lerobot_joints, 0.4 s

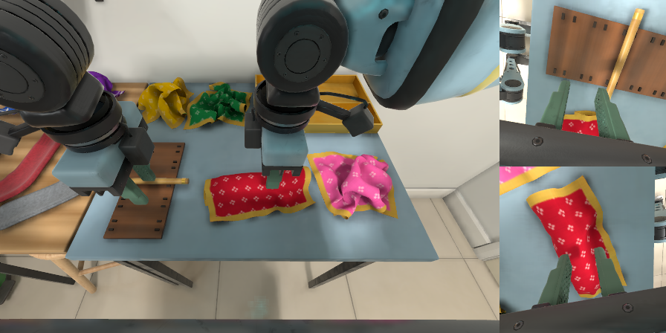R joints 146 21 -96 112 106 -83 -1, 437 -37 79, 0 1 -100, -100 0 0, 29. L joints 145 46 -94 129 104 -89 -7, 409 169 81, 1 0 -100, 100 0 1, 32. Torso joints 220. Base. Head 0 54. Camera 243 0 367, 58 0 -81, 0 -100 0
{"right_j1.pos": 145.7, "right_j2.pos": 21.4, "right_j3.pos": -96.3, "right_j4.pos": 112.1, "right_j5.pos": 105.6, "right_j6.pos": -83.4, "right_j7.pos": -1.0, "right_grip.pos": 27, "left_j1.pos": 145.3, "left_j2.pos": 45.9, "left_j3.pos": -94.4, "left_j4.pos": 129.1, "left_j5.pos": 104.0, "left_j6.pos": -88.5, "left_j7.pos": -7.3, "left_grip.pos": 29, "t1.pos": 220.0, "forward.pos": 0.0, "left.pos": 0.0, "turn_left.pos": 0.0, "pan.pos": 0.1, "tilt.pos": 54.4}

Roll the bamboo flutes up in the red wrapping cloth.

{"right_j1.pos": 145.8, "right_j2.pos": 29.5, "right_j3.pos": -96.9, "right_j4.pos": 119.8, "right_j5.pos": 104.5, "right_j6.pos": -83.9, "right_j7.pos": -1.3, "right_grip.pos": 33, "left_j1.pos": 144.4, "left_j2.pos": 32.2, "left_j3.pos": -94.1, "left_j4.pos": 125.6, "left_j5.pos": 103.4, "left_j6.pos": -85.6, "left_j7.pos": 2.6, "left_grip.pos": 33, "t1.pos": 217.1, "forward.pos": 0.0, "left.pos": 0.0, "turn_left.pos": 0.0, "pan.pos": 0.1, "tilt.pos": 54.4}
